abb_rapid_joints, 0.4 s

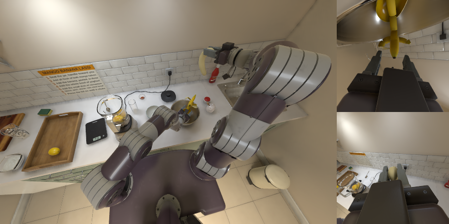R joints 41 10 4 107 -89 -64 62, 520 -329 1555, 88 42 -21, 43 -90 -1, 25. L joints -50 77 10 77 9 -56 153, 490 -278 1099, 70 -64 -32, 71 58 40, 61. Torso joints 989. Base. Head -12 56. Camera 12 -18 1852, 54 -11 -83, -21 -98 0
T_ROB_R: MoveAbsJ [41.5,10.0,3.7,107.3,-89.1,-64.1,61.6], vmax, fine, tool0;
T_ROB_R: g_MoveTo 25.5;
T_ROB_L: MoveAbsJ [-49.8,76.6,10.4,77.4,8.5,-56.2,152.8], vmax, fine, tool0;
T_ROB_L: g_MoveTo 61.4;
Set_torso [988.6];
Set_base [0.0,0.0,0.0];
Set_head [-12.0,56.4];

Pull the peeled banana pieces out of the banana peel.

T_ROB_R: MoveAbsJ [41.4,10.0,3.7,107.4,-89.0,-64.1,61.6], vmax, fine, tool0;
T_ROB_R: g_MoveTo 23.2;
T_ROB_L: MoveAbsJ [-52.8,80.1,7.7,71.5,20.7,-50.2,155.8], vmax, fine, tool0;
Set_base [0.0,-0.3,0.0];
